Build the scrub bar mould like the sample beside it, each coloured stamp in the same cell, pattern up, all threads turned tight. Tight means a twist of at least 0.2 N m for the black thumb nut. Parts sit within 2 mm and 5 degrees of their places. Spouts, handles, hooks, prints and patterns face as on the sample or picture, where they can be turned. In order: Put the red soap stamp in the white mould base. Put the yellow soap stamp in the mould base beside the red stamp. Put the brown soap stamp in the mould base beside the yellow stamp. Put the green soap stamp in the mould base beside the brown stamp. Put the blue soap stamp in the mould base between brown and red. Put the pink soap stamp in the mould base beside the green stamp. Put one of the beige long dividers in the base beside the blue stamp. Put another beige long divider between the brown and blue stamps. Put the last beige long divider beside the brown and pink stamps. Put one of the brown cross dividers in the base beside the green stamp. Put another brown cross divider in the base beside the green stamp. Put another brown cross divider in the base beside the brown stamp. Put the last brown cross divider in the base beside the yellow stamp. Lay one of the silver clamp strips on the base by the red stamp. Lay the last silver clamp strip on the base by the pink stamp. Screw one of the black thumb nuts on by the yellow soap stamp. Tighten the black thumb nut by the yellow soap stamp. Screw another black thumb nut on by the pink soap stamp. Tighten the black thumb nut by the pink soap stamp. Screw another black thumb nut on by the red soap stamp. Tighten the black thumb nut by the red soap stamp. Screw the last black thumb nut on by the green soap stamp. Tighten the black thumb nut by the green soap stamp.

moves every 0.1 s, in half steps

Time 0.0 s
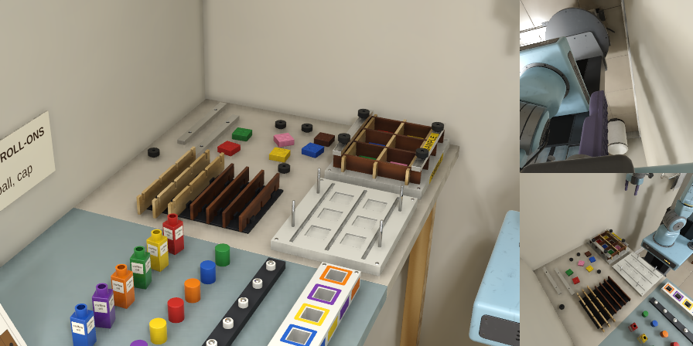C529 R623641635501600500540500592072e640569558

hold
R488500497
R468500494500498500500
R441500489500496500500
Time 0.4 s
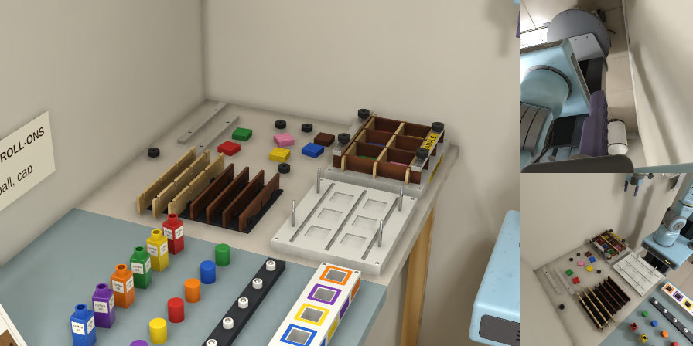C529 R619641634501600500539500592072e639569558

R418500485500494500500
R400500481500492500500
R391500480500492500500
R391500480498494501500
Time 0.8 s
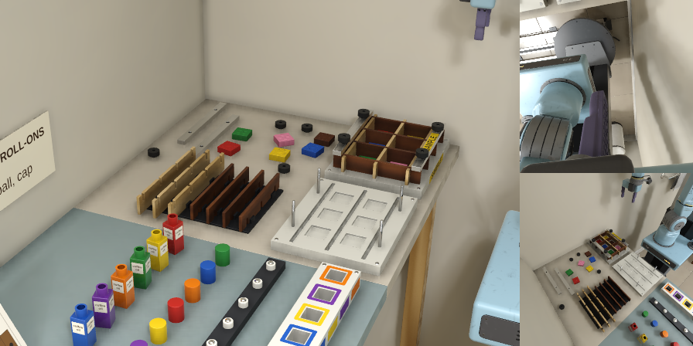C529 R597641630501600500534500594072e636568561

R394500480500494503500
R397500481501492502500
R403500482500494500500
R418500485498496501500
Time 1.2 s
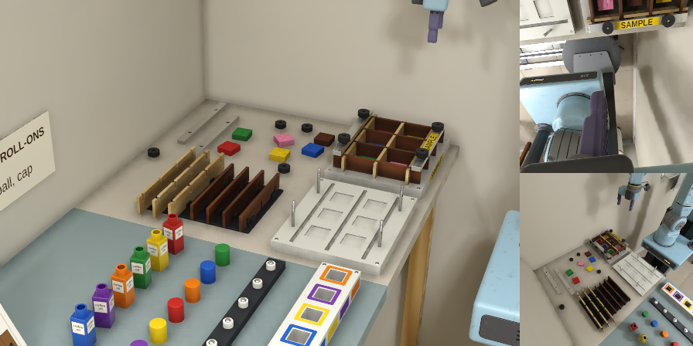C529 R575641626501600500530500595072e629569567

R444500490498496501500
R470500493
R488500497
hold
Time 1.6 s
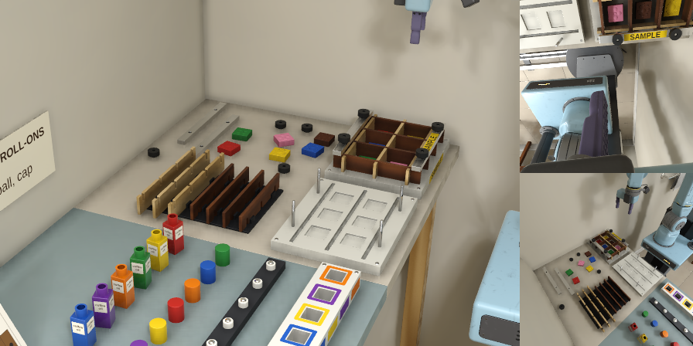C529 R569641625500600500529500596072e625569569

hold
hold
B500500494
B500500479
B500500463
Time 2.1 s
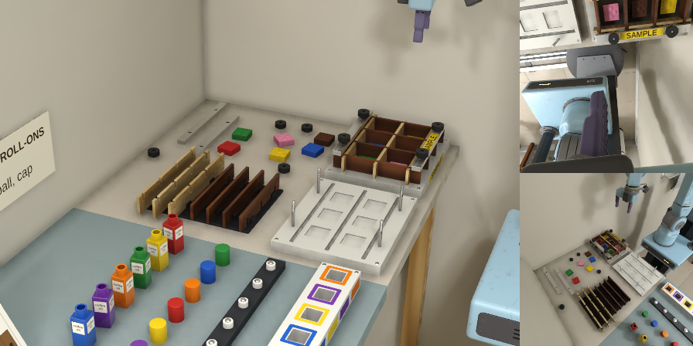C529 R572641628500600500532500595072e625569570

B500500455
B500500461
B500500479
R500500500
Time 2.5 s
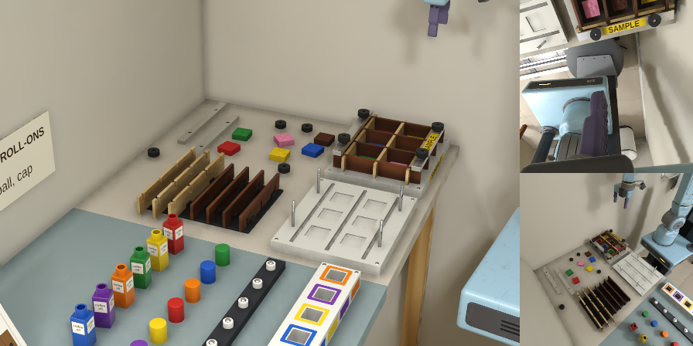C529 R579641635500600499541500591072e627569572

hold
hold
hold
R484510502500500500473
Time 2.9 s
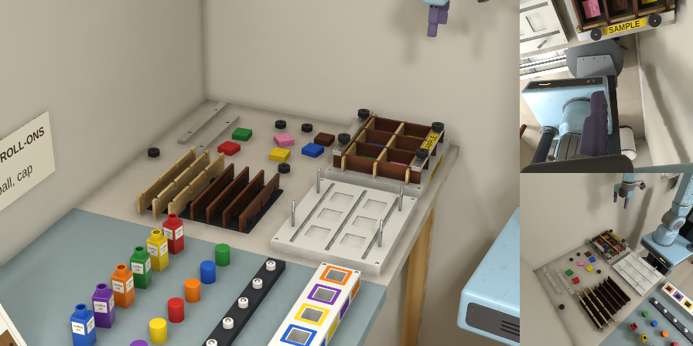C529 R579642635500600500541500591072e627569572

R465524507500502500500
R444538513500504500500
R430548514500504500500
R421556515500504500500
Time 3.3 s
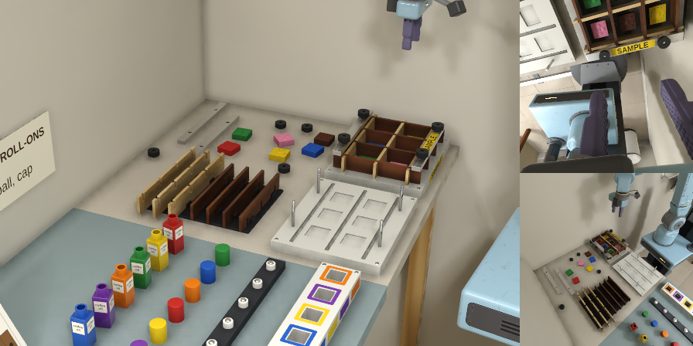C529 R566650637500600500543500590045e619571579

R415560517500506500500
R415558517
R414558516501504502500
R414558516501506502500
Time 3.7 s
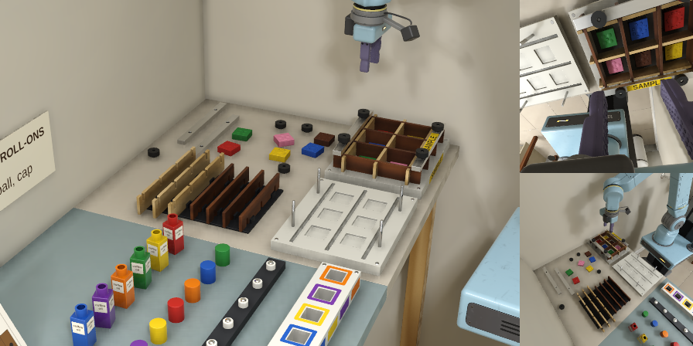C529 R547663641500600500546500589045e604577591

R415558517500506500500
R412560517500506500500
R414560516
R415558517501504502500
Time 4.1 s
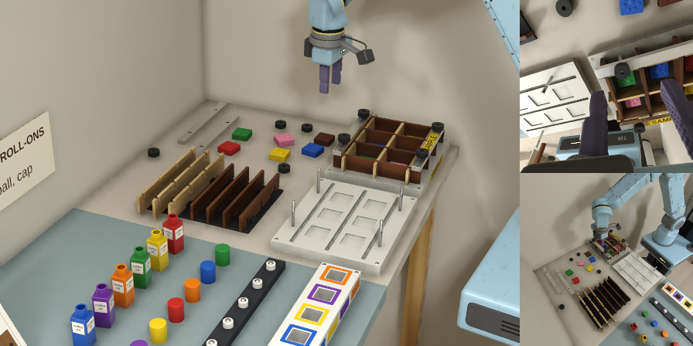C529 R528676645501600500549500587045e588587600

R415556517501506502500
R415558517500506500500
R415558517500504500500
R415558517500504500500
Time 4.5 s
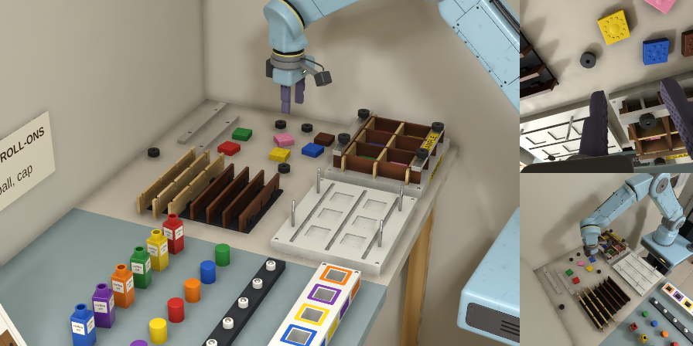C529 R510689649501600500552500585045e572601606

R417558516501506502500
R422556517501506502500
R424554516
R428548515498504501500
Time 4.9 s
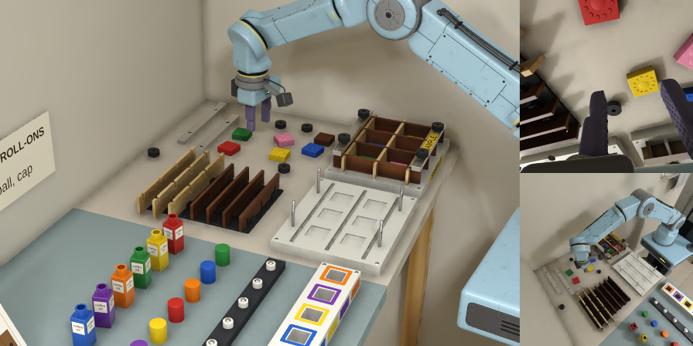C529 R493701652501600500555500584045e558620611

R435544514
R449536512500504500500
R464524505
R482510503
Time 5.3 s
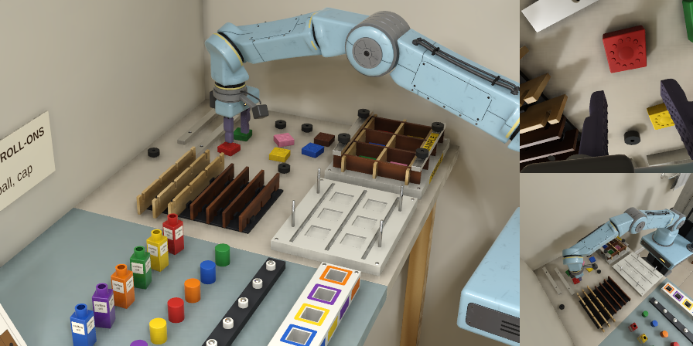C529 R483708654501600500557500582045e550638613

hold
hold
hold
R492510506
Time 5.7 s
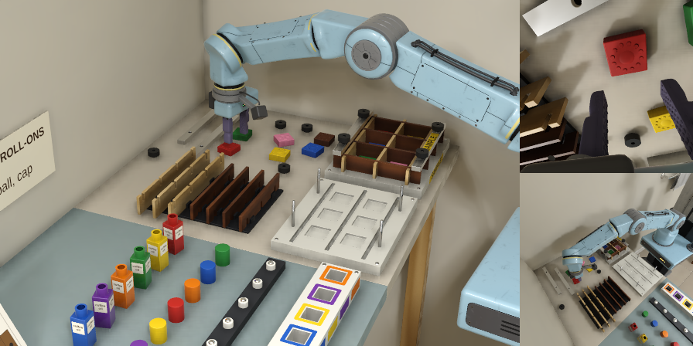C529 R482708655501600500557500582045e550639613

R485520514501500502500
R483530518
R485530517
R491528512500498500500
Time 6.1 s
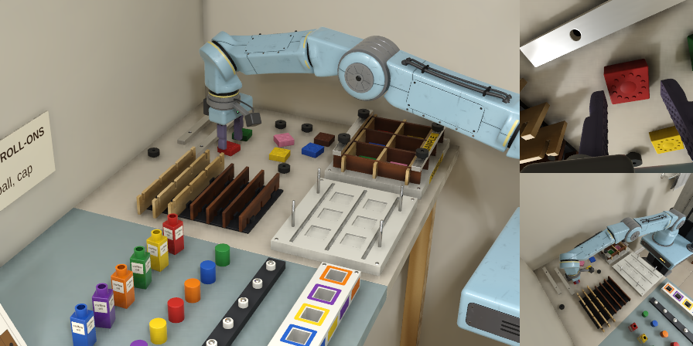C529 R479714658500600500557500582045e548650615

R498522507
R501510502
hold
hold
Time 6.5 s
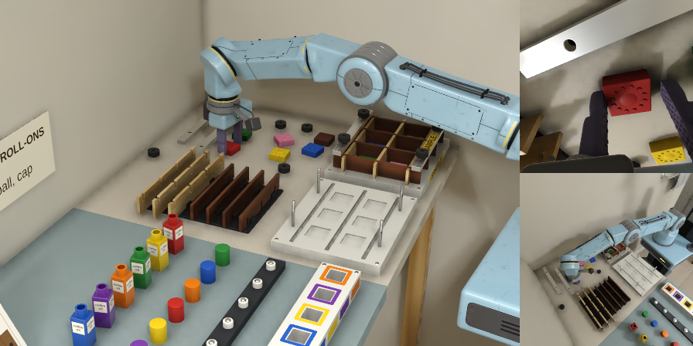C529 R479716658500600500556500583045e548653616

R500498500500500500460
R500500500500500500460
R500500500500500500460
R500500500500500500490
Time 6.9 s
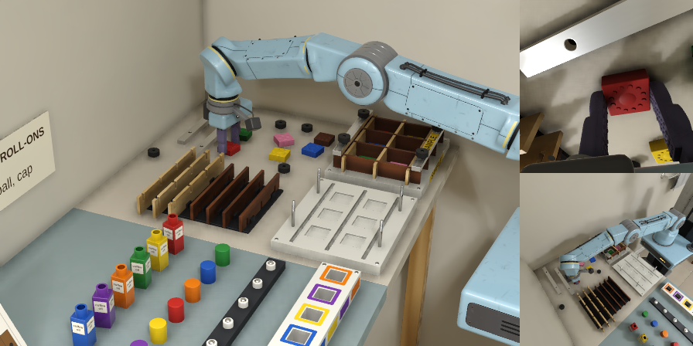C529 R479716658500600500556500583035e548653616

R500498500500500500490
R500480500500500500490
R500456500
R505426494
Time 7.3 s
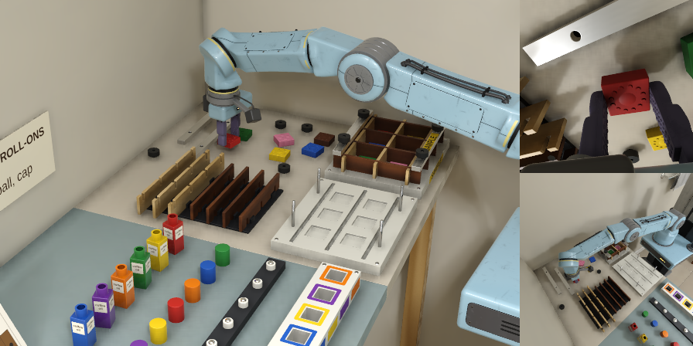C529 R479710658500600500556500583035e548651616

R513410485
R525418476500498500500
R533434467500496500500
R540448460500496500500
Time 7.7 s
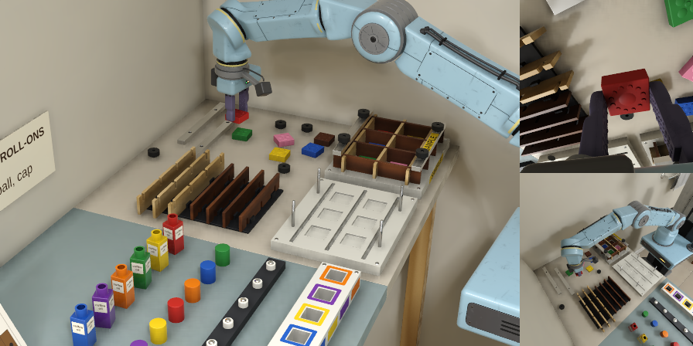C529 R485693653500600500555500584035e553630611

R548460451500496500500
R557470443499494498500
R564480436499494498500
R571490428502492499500
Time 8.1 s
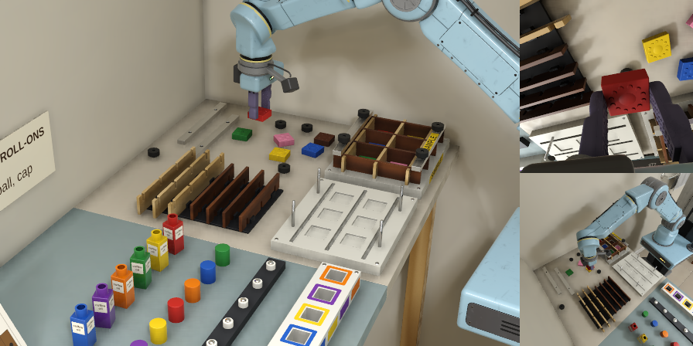C529 R498687640500600500551500586035e562609603

R574496423502492499500
R579498422499494498500
R579502422499494498500
R579502422499492498500
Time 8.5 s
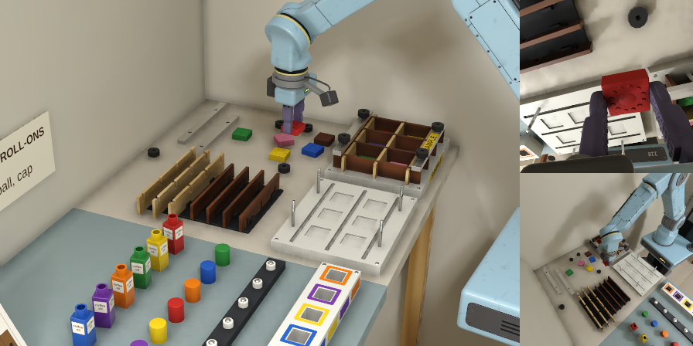C529 R514687622500600500547500588035e574593593

R576508424499492498500
R572516430500492497500
R564526436502494499500
R559538442500494500500
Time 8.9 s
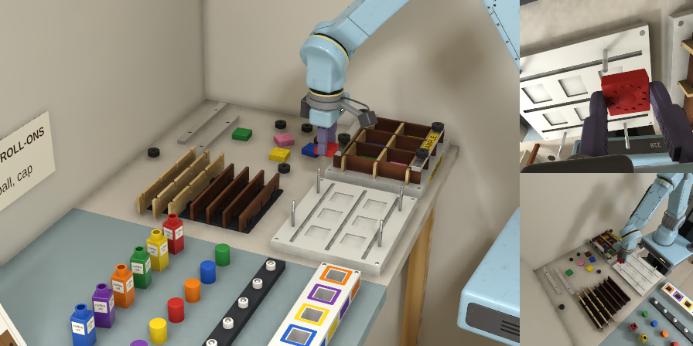C529 R529691607500600501542499591035e583584585

R546552455
R534562466499498498500
R520560480
R508550491500498500500
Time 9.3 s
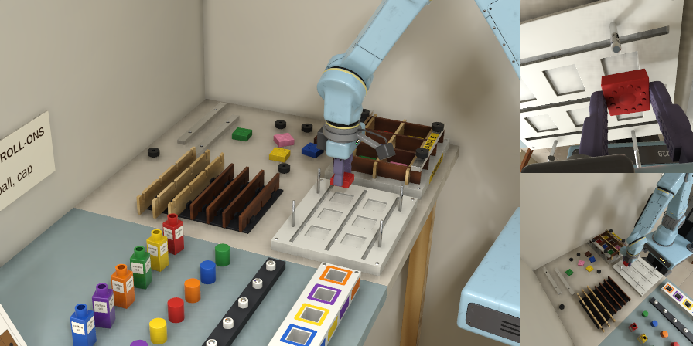C529 R536704601501600500540500592035e581586584

R503534498
R502514499
hold
hold
hold
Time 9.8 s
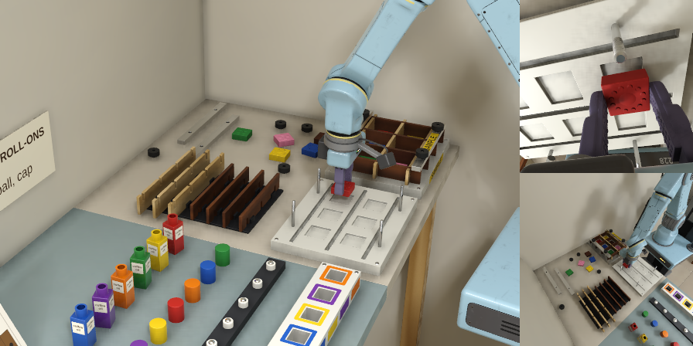C529 R536707600500600500539500592035e578587585

R498514501
R498526501501500502500
R498526501
R500516500
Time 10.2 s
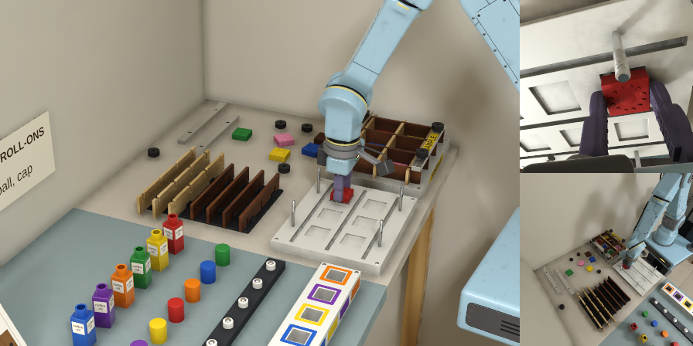C529 R536711601500600501540500592035e575590586

hold
R500502500
hold
hold
R500502500500500500510
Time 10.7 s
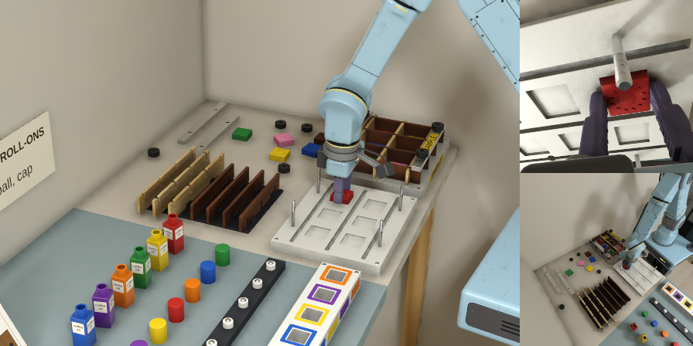C529 R536712601500600501539499592035e575590586

hold
hold
hold
R499488498
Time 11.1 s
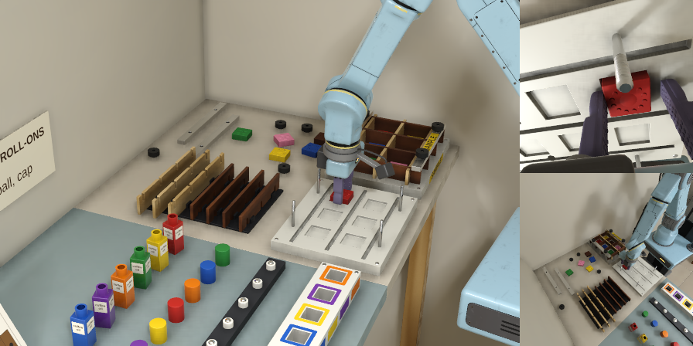C529 R536712601500600501539500592045e575590586

R498470494
R494444502
R487422520
R475422547
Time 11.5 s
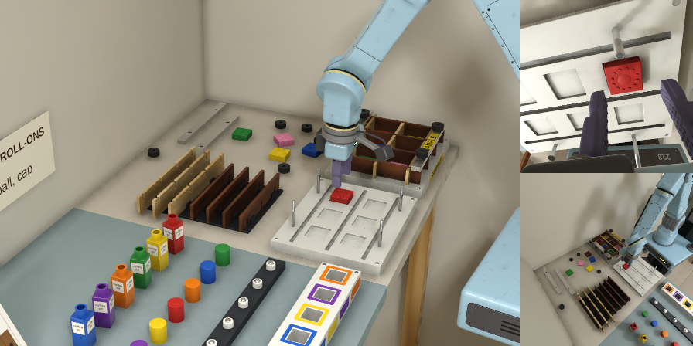C529 R534701602500600501540499592045e581585584

R462440569
R453462589499498498500
R450480596
R449494597500498500500
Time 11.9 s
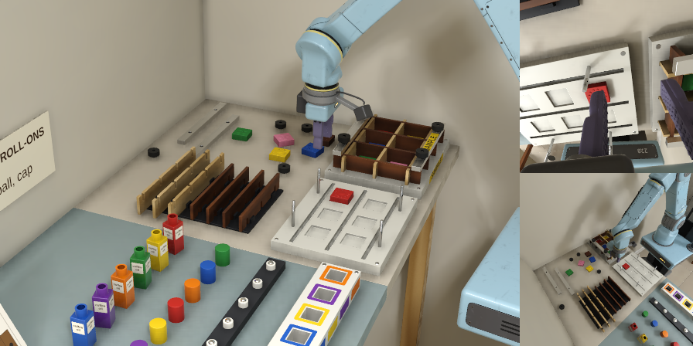C529 R525691620500600500539500592045e581588592

R451504593
R454516591
R456526584500498500500
R464540571
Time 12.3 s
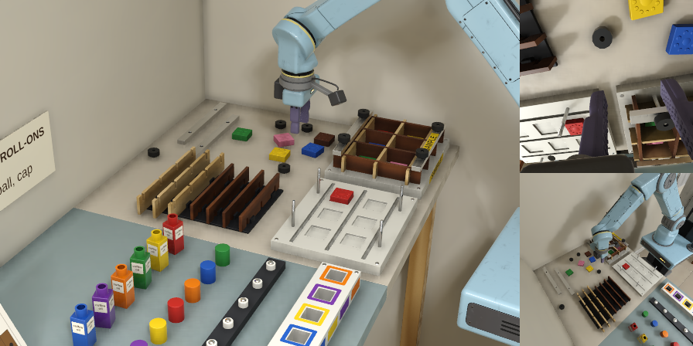C529 R515694639501600500538500593045e573598603

R473554554
R481556535
R491550517
R496532505
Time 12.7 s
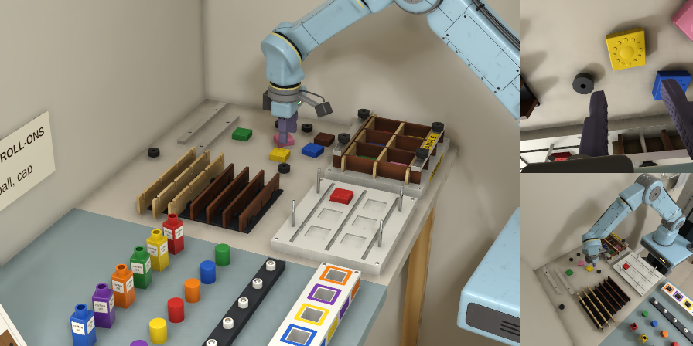C529 R511705648501600500537500593045e567609610

R500514500
hold
hold
hold
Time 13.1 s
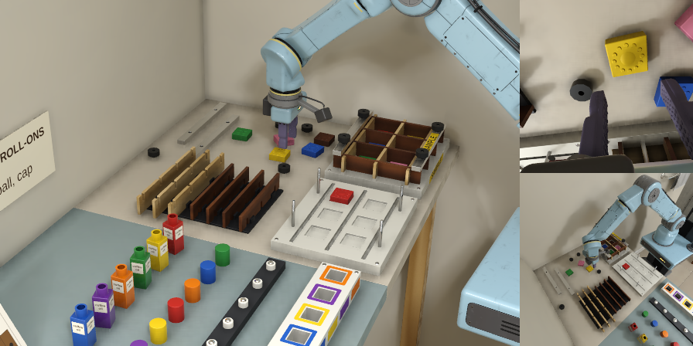C529 R511707648501600500537500593045e567609611

R492510506
R485522509
R481532512500498500500
R484532512
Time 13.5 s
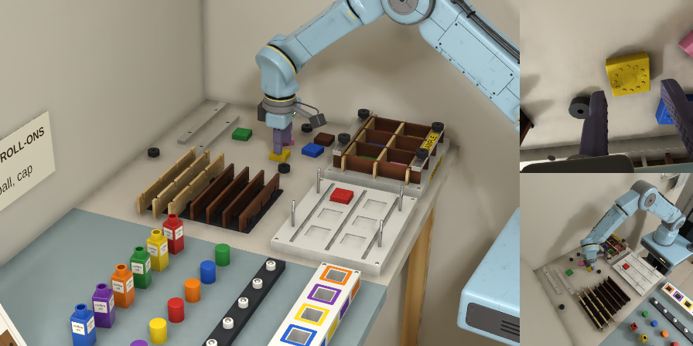C529 R508712650501600500536500593045e564614612

R491528512
R499522506
R501512502
hold
